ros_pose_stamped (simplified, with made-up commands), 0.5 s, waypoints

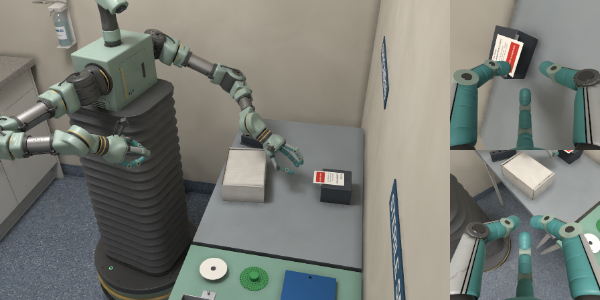R 336 -302 331, 35 74 -58, 66 -63 -40, 16, tips 0 -16 147, 14 8 147, -14 8 146. L 720 112 115, 82 -6 -57, -35 -85 -41, 44, tips 0 30 146, 26 -15 146, -26 -15 147. Base. Camera 1150 -1240 1191, -39 72 -58, 89 45 -4
right_pose: {position: {x: 0.3364, y: -0.3018, z: 0.3310}, orientation: {x: -0.847, y: -0.268, z: -0.313, w: 0.336}}
right_gripper: {position: 0.0164}
right_thumb: {thumb_x: 0.0000, thumb_y: -0.0161, thumb_z: 0.1470}
right_index: {index_x: 0.0142, index_y: 0.0082, index_z: 0.1467}
right_middle: {middle_x: -0.0140, middle_y: 0.0080, middle_z: 0.1465}
left_pose: {position: {x: 0.7202, y: 0.1122, z: 0.1146}, orientation: {x: -0.846, y: 0.259, z: -0.454, w: 0.102}}
left_gripper: {position: 0.0439}
left_thumb: {thumb_x: 0.0000, thumb_y: 0.0302, thumb_z: 0.1464}
left_index: {index_x: 0.0257, index_y: -0.0149, index_z: 0.1462}
left_middle: {middle_x: -0.0260, middle_y: -0.0148, middle_z: 0.1467}
base: {forward: 0.0000, left: 0.0000, turn_left: 0.000}

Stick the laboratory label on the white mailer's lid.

right_pose: {position: {x: 0.3435, y: -0.3128, z: 0.3256}, orientation: {x: -0.846, y: -0.265, z: -0.312, w: 0.342}}
right_gripper: {position: 0.0168}
right_index: {index_x: 0.0139, index_y: 0.0082, index_z: 0.1466}
right_middle: {middle_x: -0.0141, middle_y: 0.0081, middle_z: 0.1464}
left_pose: {position: {x: 0.7256, y: 0.1027, z: 0.1113}, orientation: {x: -0.847, y: 0.262, z: -0.451, w: 0.105}}
left_gripper: {position: 0.0443}
left_thumb: {thumb_x: 0.0000, thumb_y: 0.0302, thumb_z: 0.1465}
left_index: {index_x: 0.0260, index_y: -0.0150, index_z: 0.1463}
left_middle: {middle_x: -0.0260, middle_y: -0.0145, middle_z: 0.1466}
base: {forward: 0.0473, left: -0.0855, turn_left: 0.143}
